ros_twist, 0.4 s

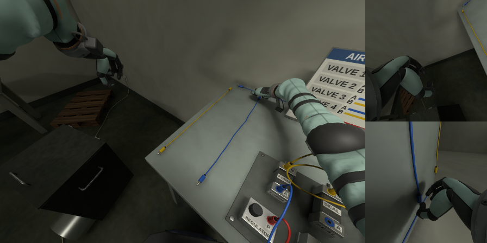R 828 -318 17, 63 -35 -69, 49 87 0, 12, tips 14 22 91, 15 57 92, 5 37 62. L 496 260 251, 0 7 -100, -100 0 0, 12, tips 14 -22 91, 15 -57 92, 6 -37 62. Base. Head 9 33. Camera 199 14 424, 68 12 -72, 14 -99 -3

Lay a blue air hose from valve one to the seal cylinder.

right_twist: {linear: {x: -0.003, y: 0.001, z: 0.006}, angular: {x: 0.00, y: 0.00, z: 0.00}}
right_gripper: {position: 0.011}
right_thumb: {thumb_x: 0.000, thumb_y: 0.000, thumb_z: 0.000}
right_index: {index_x: 0.000, index_y: 0.000, index_z: 0.000}
right_middle: {middle_x: 0.000, middle_y: 0.000, middle_z: 0.000}
left_twist: {linear: {x: 0.001, y: 0.000, z: -0.015}, angular: {x: 0.00, y: 0.00, z: 0.00}}
left_gripper: {position: 0.013}
left_thumb: {thumb_x: 0.000, thumb_y: 0.000, thumb_z: 0.000}
left_index: {index_x: 0.000, index_y: 0.000, index_z: 0.000}
left_middle: {middle_x: 0.000, middle_y: 0.000, middle_z: 0.000}
cmd_vel: {linear: {x: 0.000, y: 0.000}, angular: {z: 0.000}}
head: {pan: 0.00, tilt: 0.00}
